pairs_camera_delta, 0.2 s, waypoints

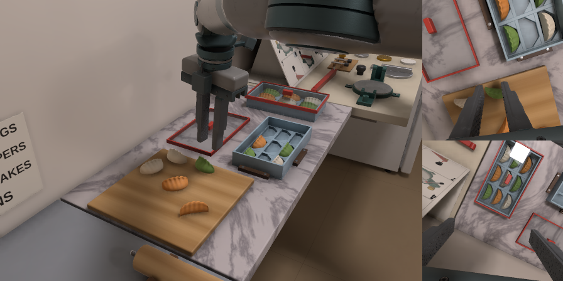R 130 -316 1039, 0 86 50, -19 49 -85, 128. L -3 -3 800, -5 84 55, 75 39 -53, 30. Camera 473, 0 -86 -50

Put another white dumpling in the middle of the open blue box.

R: position x=+0 y=+0 z=+0 rotation rx=+0.0 ry=+0.0 rz=+0.0 | L: position x=-63 y=+10 z=-11 rotation rx=-1.7 ry=+6.5 rz=+2.2
